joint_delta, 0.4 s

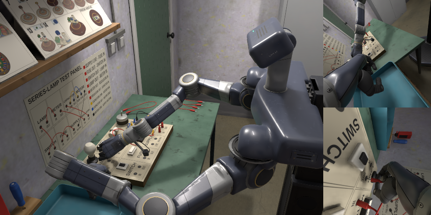R joints 15 84 -111 65 26 -24 14, 710 -20 65, 75 -25 -61, 32 95 0, 0, tips 15 36 105, 19 56 107, 7 45 63, -10 43 56, -22 41 51. L joints 43 87 -77 52 117 -95 -83, 553 260 163, 0 0 -100, 9 100 0, 15, tips 17 -26 106, 18 -67 108, 7 -44 74, -10 -40 66, -21 -39 60. Torso joints 573. Base. Camera 115 840 874, 29 -82 -50, -95 -30 -5

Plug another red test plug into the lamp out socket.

R499503497499508501498501t505519488i504481486m500500500r500500500l500500500 L499500500498500500500501t499500500i500500500m500500499r500500499l500500500 B500500500
